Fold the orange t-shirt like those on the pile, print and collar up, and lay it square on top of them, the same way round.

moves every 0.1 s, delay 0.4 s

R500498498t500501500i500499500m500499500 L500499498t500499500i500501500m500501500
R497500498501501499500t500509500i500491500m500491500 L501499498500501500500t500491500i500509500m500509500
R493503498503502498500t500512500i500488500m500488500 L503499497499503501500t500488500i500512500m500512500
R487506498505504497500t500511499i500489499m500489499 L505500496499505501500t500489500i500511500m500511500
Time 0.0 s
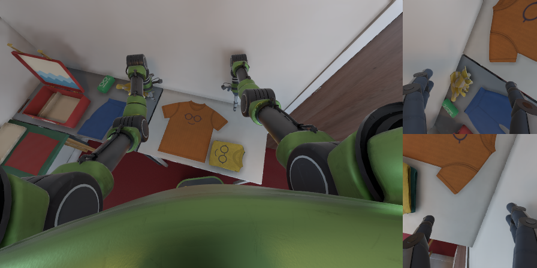C569 R550704390500600500488500599126t500425646i512574647m488574647e551618326 L426691401494588547510548413126t500575645i512426647m488426647e437628303

R483508498506505497500t500510499i500490499m500490499 L506500495498506502500t500489500i500511500m500511500
R480509498507506497500t500511500i500489500m500489500 L507500493498508502500t500489500i500511500m500511500
R477511496508507496500t500512500i500488500m500488500 L508500493497509502500t500489500i500511500m500511500
R473512495509509496500t500512500i500488500m500488500 L510500492497510502500t500489500i500511500m500511500
R470513492510510496500t500512500i500488500m500488500 L511500492497511503500t500489500i500511500m500511500
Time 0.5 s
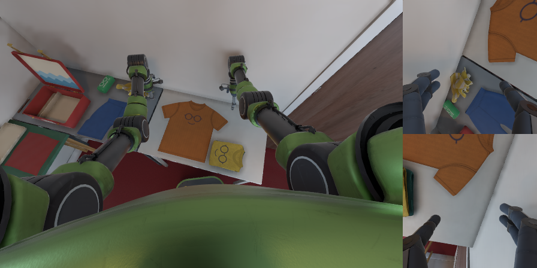C569 R546706390503600505492496600102t500440645i512559647m488559647e549621323 L427691400496588547505547412103t500561646i512441647m488441647e438628303

R467513489511512496500t500512500i500488500m500488500 L513500491496513504500t500489500i500511500m500511500
R465512486512513497500t500512500i500488500m500488500 L514500490496514504500t500489500i500512500m500512500
R463511482512515498500t500512500i500488500m500488500 L514500490495515504500t500489500i500512500m500512500
R463509478511515499500t500505500i500496500m500496500 L515501489495515504500t500496500i500503500m500503500
R464508475510516500500t500517496i500487498m500487498 L515500490495516504500t500489497i500508498m500508498
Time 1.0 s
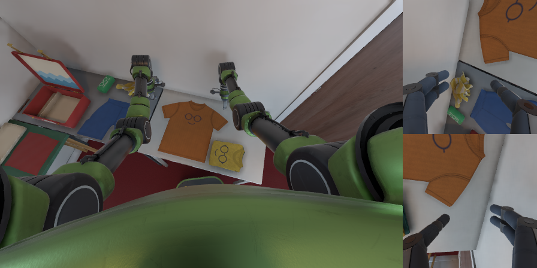C569 R535712389511598517505483598065t500458646i512541647m488541647e544629314 L432691397499590543489542410068t500543646i512458647m488458647e440629302

R466506472510516501500t500504499i500497499m500497499 L515501490496516504500t500495500i500505500m500505500
R467504468509516501500t500516495i500487497m500487497 L515500490496515504500t500489498i500509499m500509499
R469503465508516502500t500495502i500502501m500502501 L515501489495515504500t500478493i500518496m500518496
R470501462507516504500 L515500489495515504500t500494499i500505499m500505499
R471500459506517505500 L515501490495515504500t500509502i500495501m500495501
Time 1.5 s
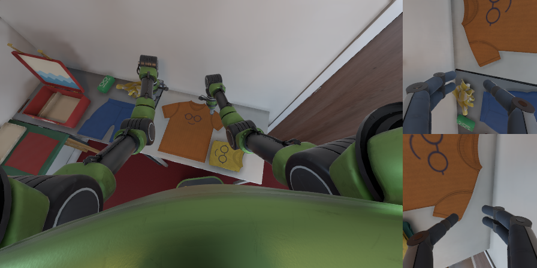C569 R519716380519594529527466590033t500476644i512526646m488526646e540639299 L438692393503593536466535413042t500529645i512470646m488470646e444630301

R473498456505517505500 L515501490496515504500t500514504
R474496454504517506500 L516501490496516504500
R476495452502516507500 L515501490495516504500
R478493449501516508500 L515500490495515504500
R480492447500516508500 L515500490495515504500
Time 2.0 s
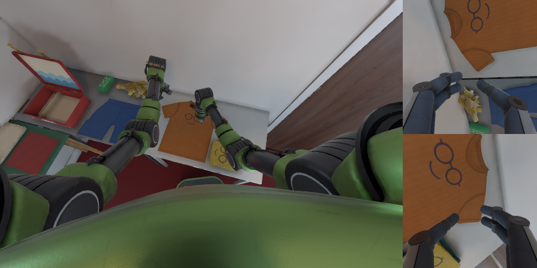C569 R506716364523591534550459576039t500471646i512527646m488527646e540647281 L445693389505596528445526421034t500526645i512475646m488475646e448631300

R482490446499517508500 L516501490496515504500
R484488444498517509500 L516501490496515504500
R486486442496516509500 L515501490496515504500
R487484440495516510500 L515501490495516504500
R488482439494515510500 L515501490495516504500
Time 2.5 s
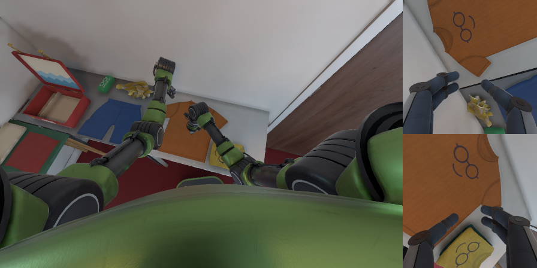C569 R496714342521593530572465560039t500471646i512528646m488528646e546652265 L451693385505598520426517435039t500529645i512473646m488473646e452632299

R491481441493514510500 L515501490495515504500
R493480444492513509500 L514501490496514503500
R495480448491512508500 L513500491496512503500
R496480452491510507500 L511500492497511503500
R497481458492509507500 L510500493497510502500
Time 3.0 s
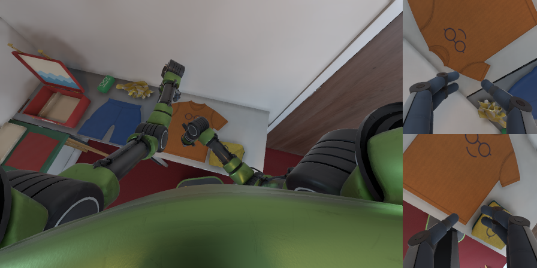C569 R490707316513597519588480543039t500471646i512528646m488528646e557652250 L458694381502599512412508453039t500529645i512473646m488473646e456633298

R499483463493508506500 L509500494498509502500
R500485468493506505500 L507500495498508502500
R500487473494505504500 L506500496498506502500
R500490481496503503500 L504500496499505501500
R500494489
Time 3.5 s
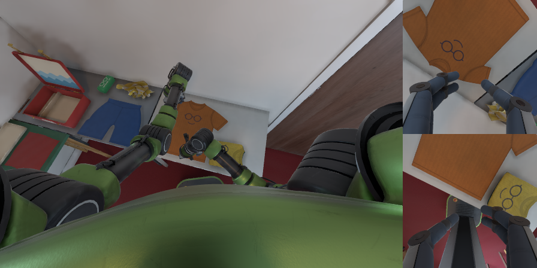C569 R488698296504600506595495530039t500471646i512528646m488528646e568651242 L463695378500600507405502468039t500529645i512473646m488473646e458634296

R500497495499501500500 L501500498500501500500
hold
hold
hold
hold
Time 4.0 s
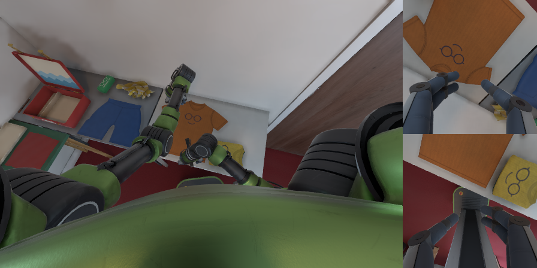C569 R488694288500600500597500526039t500471646i512528646m488528646e572650240 L464695377499600505403500475039t500529645i512473646m488473646e459634295

hold
R499500499 L499498498
R499500498
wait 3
B500501499
B502504491
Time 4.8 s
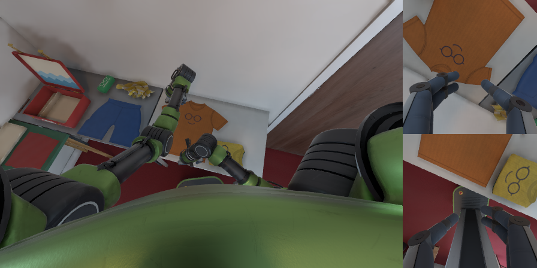C569 R488694288500600500597500525039t500471646i512528646m488528646e572650240 L464695377499600505403500475039t500529645i512473646m488473646e459634295

B505510478
B509516464
B513522451
B516527441
B517530434
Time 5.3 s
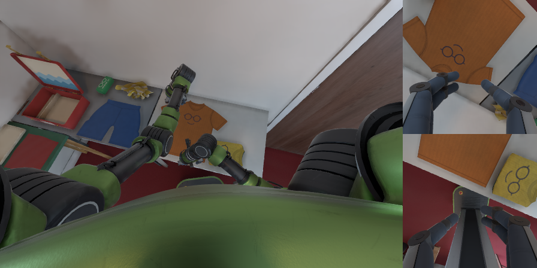C568 R487694288500600500597500525039t500471646i512528646m488528646e571650240 L464694377498600505403500475039t500529645i512473646m488473646e458634296

B518531430
B519532428
B518531430
B517528436
B514524445
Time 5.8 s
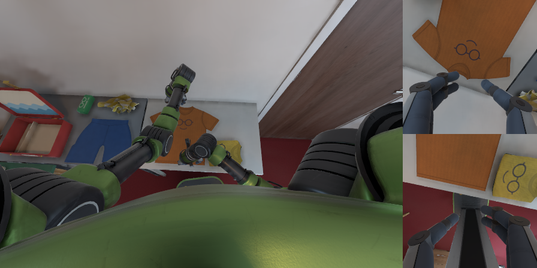C569 R488695288501600500597500525039t500471646i512528646m488528646e572650240 L465695377499600505403500475039t500529645i512473646m488473646e460634295

B511519456
B508514469
B504507484
hold
hold
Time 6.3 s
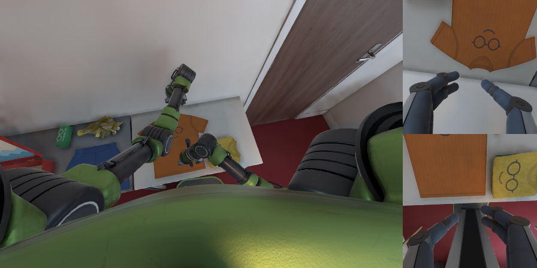C569 R488695288501600500597499525039t500471646i512528646m488528646e573650239 L465695376499600505403500475039t500529645i512473646m488473646e460634295

hold
hold
hold
hold
hold
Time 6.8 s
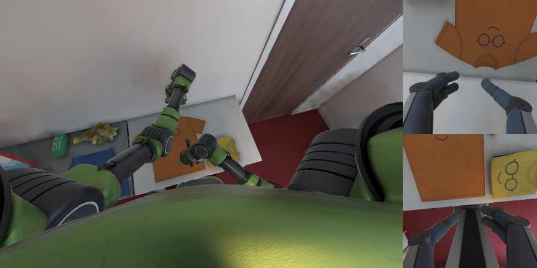C569 R488694288500600500597500525039t500471646i512528646m488528646e572650240 L464694377498600505403500475039t500529645i512473646m488473646e459634295

hold
hold
hold
R500503499e499504500 L500503499e500502501
R499509499e499509500 L499509499e500508501
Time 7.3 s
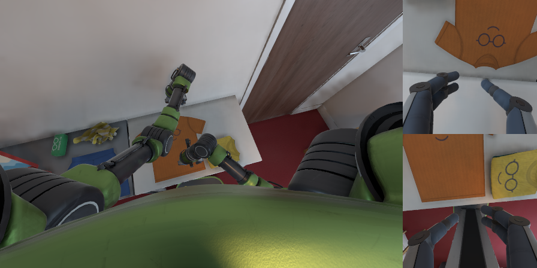C569 R488695288500600500597500525039t500471646i512528646m488528646e572650240 L464695377499600505403500475039t500529645i512473646m488473646e460634295

R499516499e499517500 L499516499e500516501
R500523499e499522500 L500522499e500521501
R500529499e500525500 L500528499e500524501
R500530499e500526500 L500529499e500524501
R500528499e499526500 L500527499e500525501
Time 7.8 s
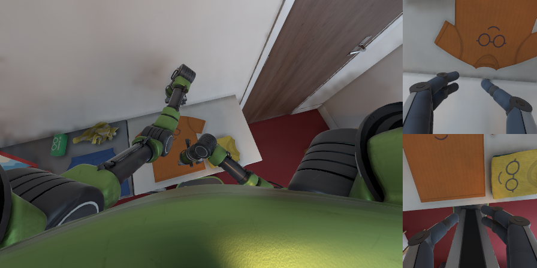C569 R488695288500600500597500525039t500471646i512528646m488528646e572650240 L464695377499600505403500475039t500529645i512473646m488473646e459634295

R500525499e499526500 L500525499e500525501
R500525499e499526500 L500525499e500525501
R500525499e499526500 L500525499e500525501
R500525499e499526500 L500525499e500525501
R499525499e499526500 L500525499e500525501
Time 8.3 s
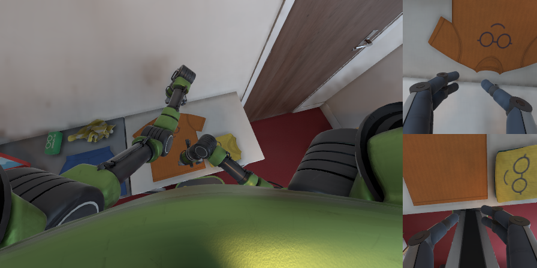C569 R488696288500600500597500525039t500471646i512528646m488528646e572650240 L464696377499600505403500475039t500529645i512473646m488473646e459634295

R499524499e499526501 L499524499e500525501
R499525499e499526500 L499525499e500525501
R500525499e499526500 L499524499e500525501
R500526499e499526500 L500525499e500525501
R500525499e499526500 L500525499e500525501
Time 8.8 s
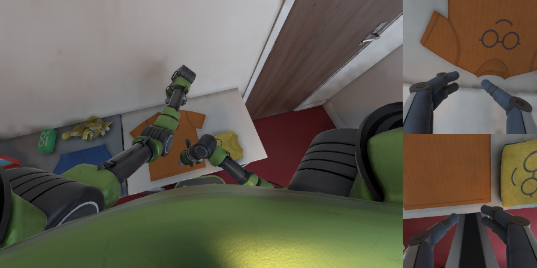C569 R488696288500600500597500525039t500471646i512528646m488528646e572650240 L464696377499600505403500475039t500529645i512473646m488473646e459634295

R500522499e499526500 L500522499e500525501
R500516499e499524501 L500516499e500523500
hold
hold
R500501499
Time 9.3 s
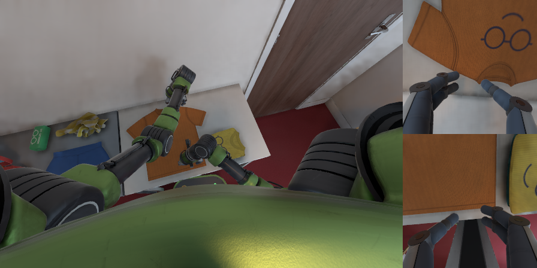C569 R488696288500600500597500525039t500471646i512528646m488528646e572650240 L464696377499600505403500475039t500529645i512473646m488473646e459634295

hold
hold
hold
R500503499 L500503500
R500506499 L499506500
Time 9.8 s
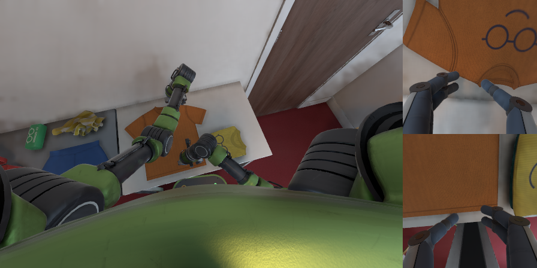C569 R488694288500600500597500525039t500471646i512528646m488528646e572650240 L464695377499600505403500475039t500529645i512473646m488473646e459634295

R500510499 L499509501
R500512499 L499512502
R500514499 L499514502
R500515499 L499514502499500500500
R500516499 L499514503
R500515499 L499515503
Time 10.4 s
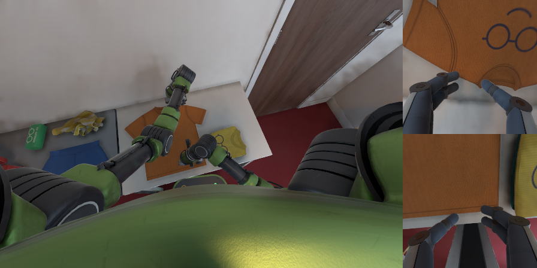C569 R488697288500600500597500525039t500471646i512528646m488528646e572650240 L464697377499600505403500475039t500529645i512473646m488473646e459633296

R501515499 L499515503
R500515499 L499514502
R500513499 L499512501500500499500
R500510499 L499509501
hold
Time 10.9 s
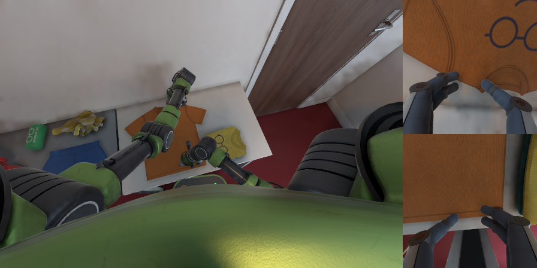C569 R488704288501600500597500525039t500471646i512528646m488528646e573650239 L464704379499600504403500475039t500529645i512473646m488473646e460630299

L500502500
hold
hold
hold
hold
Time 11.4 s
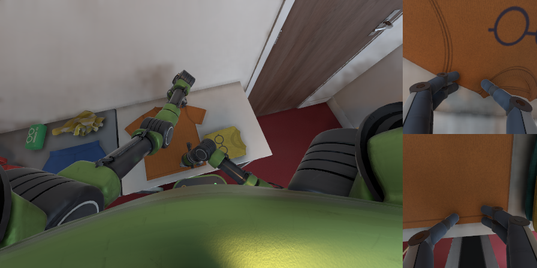C569 R488708288500600500597500525039t500471646i512528646m488528646e573650239 L464708380499600504403500475039t500529645i512473646m488473646e460629302

R499501499 L500500499
R499502499 L499501499
R500503499 L499502499
R500503499 L499503499
R500503499 L500503499
R500503499 L500503499
R500503499 L500503499
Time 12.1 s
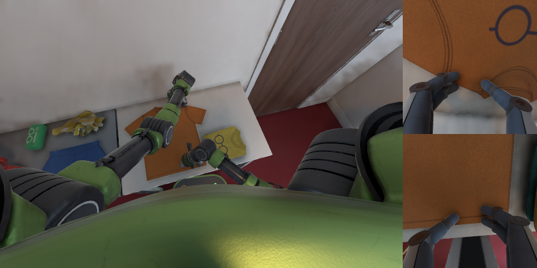C569 R488709288500600500597500525039t500471646i512528646m488528646e573650239 L464709380499600504403500475039t500529645i512473646m488473646e460628302

R500503499
Li500499501
L500501499
Li500498501
R500502499500499500500 L500502499i500498501
